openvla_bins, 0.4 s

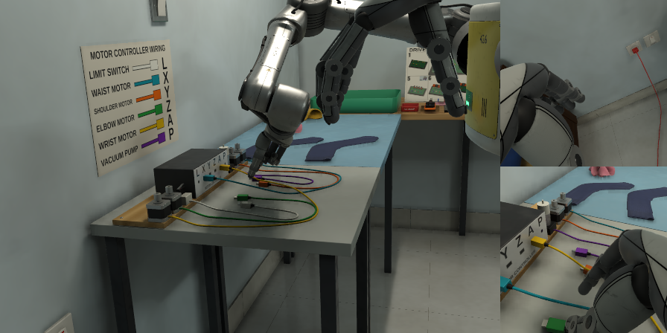R 11 6 1264, -43 82 37, 30 -26 92, 15, tips 15 28 134, 17 73 135, 7 47 78, -11 44 70. L 145 -62 536, 6 97 25, 99 -3 -14, 104, tips 9 10 133, 25 -112 135, 7 -113 135, -11 -113 131. Base. Camera 403, -6 -97 -25

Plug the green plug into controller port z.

139 131 125 129 126 127 37 128 128 128 128 128 128 128 128 128 128 127 129 128 128 128 128 128 128 255 128 128 128 128 128 128 128 128 128 128 128 128 128 128 128
